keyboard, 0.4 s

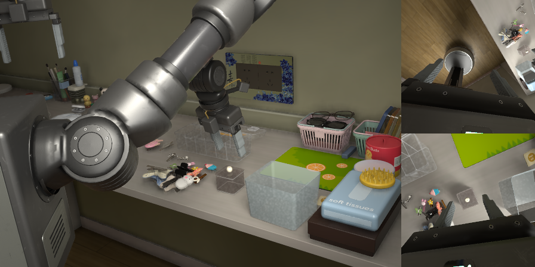R 33 461 1067, 21 96 20, 69 0 -72, 64. L -385 179 1018, 0 100 0, 100 0 3, 110. Camera 577, -3 36 93, 100 9 0

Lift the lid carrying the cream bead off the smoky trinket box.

R> a2 f20 w7 i2 q8 l1
